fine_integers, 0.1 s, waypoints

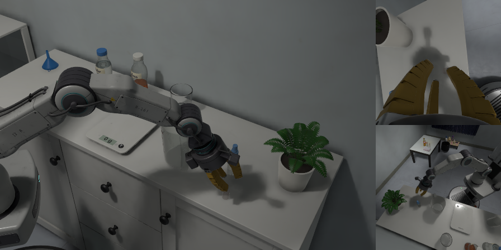R 704 -91 71, 47 -7 -88, -58 -78 -25, 35. Camera 406 -820 893, 18 76 -63, 97 -22 2
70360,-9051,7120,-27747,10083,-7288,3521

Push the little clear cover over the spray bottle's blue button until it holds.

70112,-9341,5682,-27933,9823,-7282,3400
